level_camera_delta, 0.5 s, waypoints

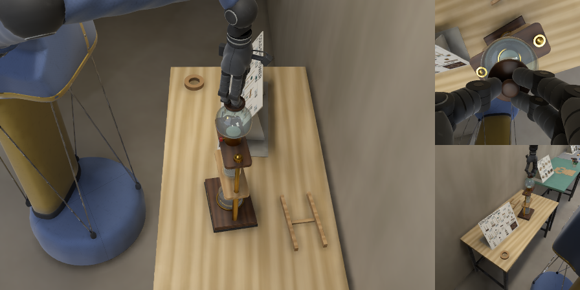R 54 903 964, -1 100 2, -39 2 -92, 10, tips 0 -17 177, 15 15 178, -15 15 179. Base. Camera 1421, 0 75 66, 100 -1 0

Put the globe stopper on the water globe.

R500507502499481500490t500509496i500494498m500492497 B500500500
